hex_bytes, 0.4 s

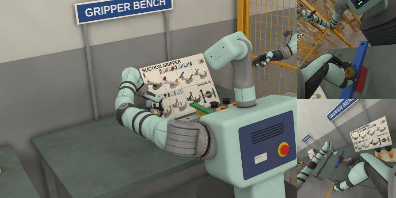R 410 480 1563, -71 30 -64, -57 30 77, 39, tips 13 4 106, 13 74 106, 5 37 62. L -17 695 1623, 0 100 0, -100 0 2, 17, tips 18 -20 104, 12 -61 106, 6 -37 53. Base. Camera 845, -3 36 93, 100 7 0

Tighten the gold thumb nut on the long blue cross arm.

563A738AD77E4AA765A648028658018017677FC8008008007FB7FA6D48008008009777CB88280180A7737F48007FA839800800800
